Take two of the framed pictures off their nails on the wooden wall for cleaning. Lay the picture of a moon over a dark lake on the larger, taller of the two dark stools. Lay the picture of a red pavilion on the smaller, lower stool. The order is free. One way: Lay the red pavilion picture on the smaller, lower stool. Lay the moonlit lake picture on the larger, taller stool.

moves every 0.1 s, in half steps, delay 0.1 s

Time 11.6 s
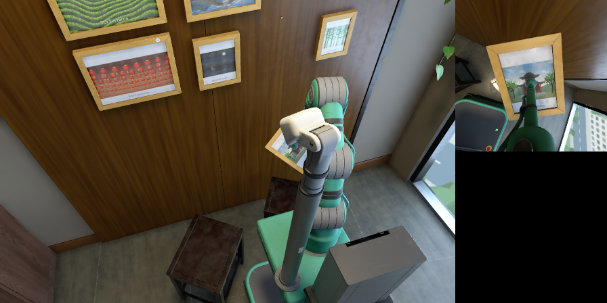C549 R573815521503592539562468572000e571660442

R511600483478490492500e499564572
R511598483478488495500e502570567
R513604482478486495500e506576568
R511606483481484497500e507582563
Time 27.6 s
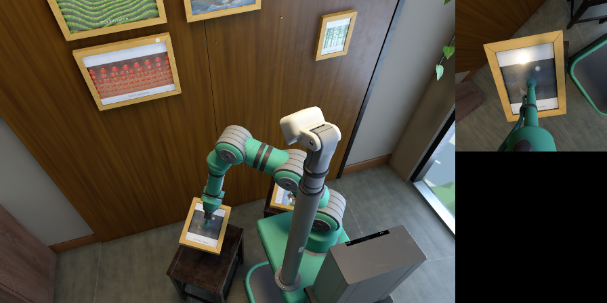C549 R458857438482598508596520478000e498690420

R498522490495504493500
R497546482492508488500
R491570474490512484500
R488588471491512482500
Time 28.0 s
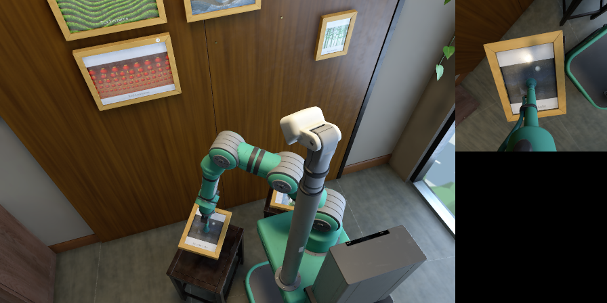C549 R457866434490599504595510472000e492696420

R489596473493510486500
R492598478495508493500
R494596485
R496582492
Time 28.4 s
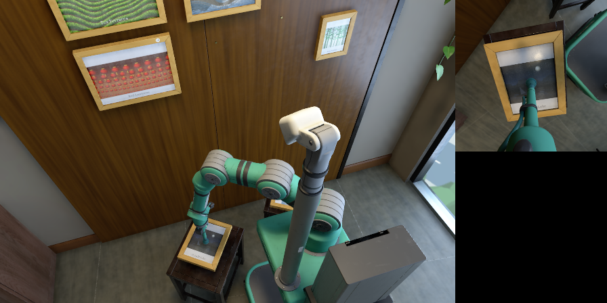C549 R455888429500600500594500465000e483717419

R500566497
R500548500
R502536501
R500524503
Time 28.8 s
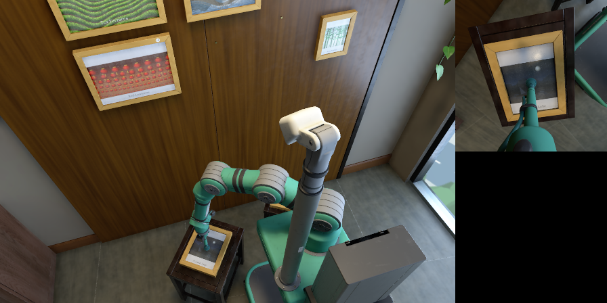C549 R454902428500600500594500465000e481733419

R502516501500500500500
R500510500
hold
hold
R502510501500500500530
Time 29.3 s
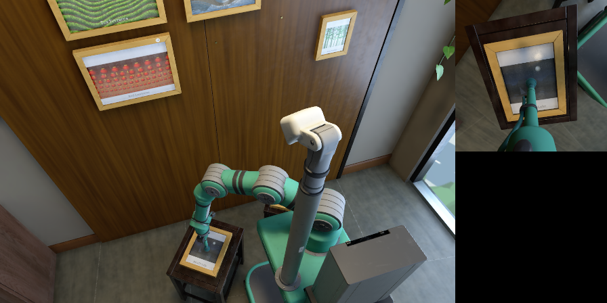C549 R454905428500600500594500465000e481736419

R502508501
R502506501
R500504500
R503498500
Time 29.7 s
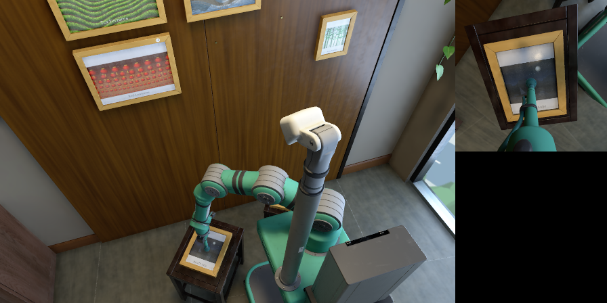C549 R454905428500600500594500465040e481737419

R503492500
R503486500
R503476500
R504462498
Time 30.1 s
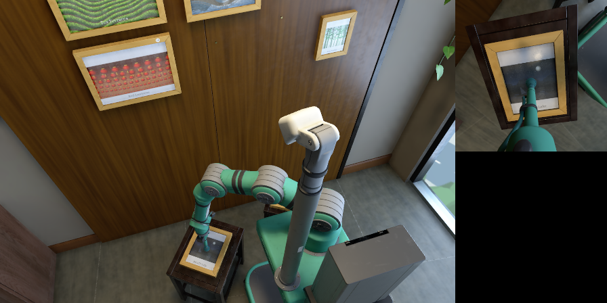C549 R454904428500600500594500465040e481735419

R503446500
R503430500
R501422498
R500426500
